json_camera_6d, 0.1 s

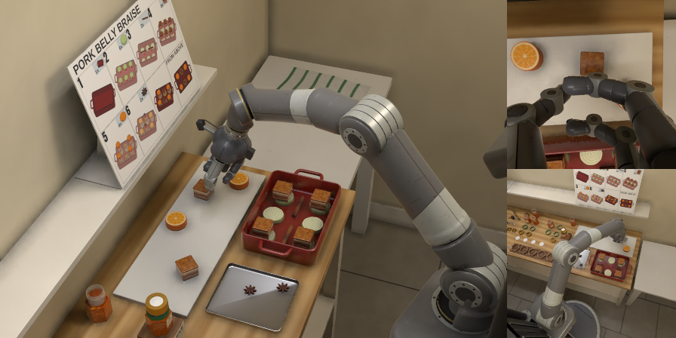R -94 15 1948, -28 62 73, 45 -59 67, 56, tips 0 -41 176, 30 -21 141, 0 39 179, -30 -21 141. Base. Camera 1376, -1 -76 -65
{"arm": {"position": [-0.094, 0.015, 1.948], "rotation": [-0.847, -0.520, 0.114, 0.452, -0.590, 0.669], "gripper": 0.056, "thumb": [0.000, -0.041, 0.176], "index": [0.030, -0.021, 0.141], "middle": [0.000, 0.039, 0.179], "ring": [-0.030, -0.021, 0.141]}, "base": [0.000, 0.000, 0.000]}

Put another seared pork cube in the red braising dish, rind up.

{"arm": {"position": [-0.093, 0.015, 1.948], "rotation": [-0.845, -0.525, 0.107, 0.450, -0.588, 0.672], "gripper": 0.057, "thumb": [0.000, -0.041, 0.176], "index": [0.030, -0.021, 0.141], "middle": [0.000, 0.039, 0.179], "ring": [-0.030, -0.021, 0.141]}, "base": [0.000, 0.000, 0.000]}
